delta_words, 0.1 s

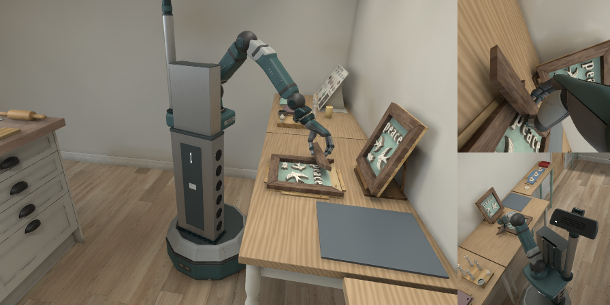R 382 507 1089, -9 89 -44, 98 1 -19, 32, tips 15 25 124, 24 71 125, 6 73 125. Base. Camera 1432, 0 42 91, 100 -1 0

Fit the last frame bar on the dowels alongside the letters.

R right 14 up 1 near 48 cw 2 tipright 1 close 15t501532488i498484496m499479492 B500500500
